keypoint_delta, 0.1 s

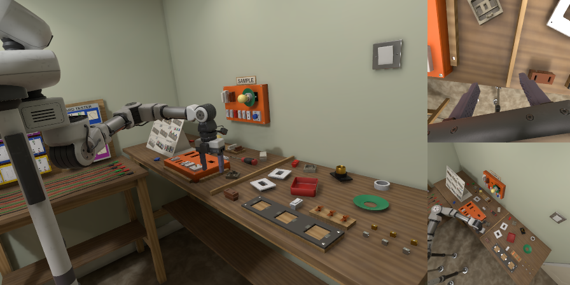R -51 371 975, 0 100 0, 83 0 -56, 72. Base. Camera 465, -3 26 96, 99 13 0

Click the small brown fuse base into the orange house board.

R535506445514500515488500484
